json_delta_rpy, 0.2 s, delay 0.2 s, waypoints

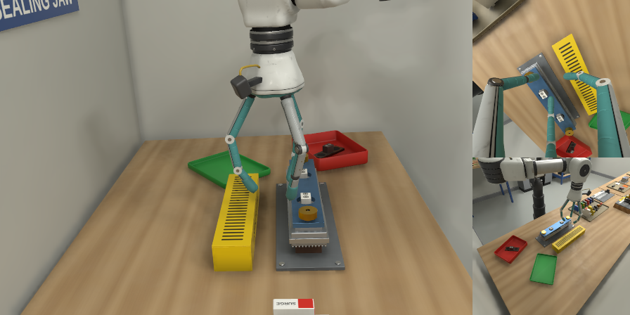R 549 -122 108, 0 1 -100, 53 -85 -1, 60, tips 0 -36 199, 33 18 200, -32 18 200. Base. Camera 508 583 429, 13 -92 -36, -99 -12 -7

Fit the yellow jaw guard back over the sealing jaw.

{"arm": {"position": {"x": 31.2, "y": -23.7, "z": -2.3}, "rotation": {"roll": -0.2, "pitch": -0.4, "yaw": 20.5}, "grip": 0.52, "thumb": {"thumb_x": 0.0, "thumb_y": -17.0, "thumb_z": 0.0}, "index": {"index_x": 15.0, "index_y": 9.0, "index_z": 0.0}, "middle": {"middle_x": -15.0, "middle_y": 9.0, "middle_z": 0.0}}, "base": {"forward": 0.0, "left": 0.3, "turn_left": 0.0}}
